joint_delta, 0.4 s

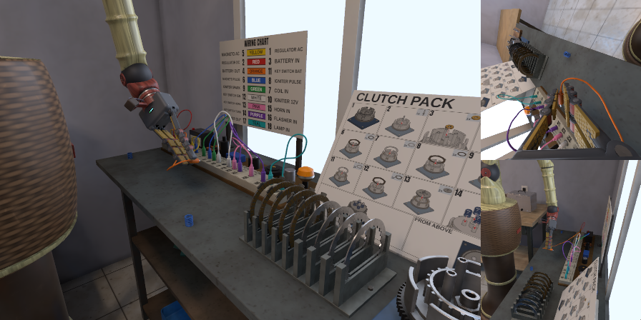R joints -19 18 73 79 -71 49 58, 442 -68 112, 10 -72 -69, -43 59 -68, 11. Torso joints 409. Camera 104 -704 330, 59 74 -31, 77 -63 -3

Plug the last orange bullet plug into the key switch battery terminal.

R397536532530284616363489
